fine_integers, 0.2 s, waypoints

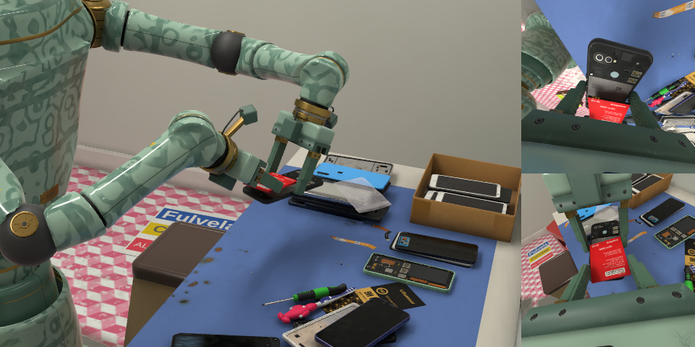R 583 42 151, 32 74 -59, 92 -40 0, 64. L 608 107 126, -20 -36 -91, 87 -49 0, 71. Camera 1006 -1173 753, -30 86 -42, 94 35 4
58337,4215,15088,-20315,-13385,-10335,6354,60778,10665,12553,24854,14572,-5302,7139

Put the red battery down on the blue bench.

57417,2333,15638,-20307,-13380,-10303,5677,60765,10682,12605,24860,14574,-5300,6132
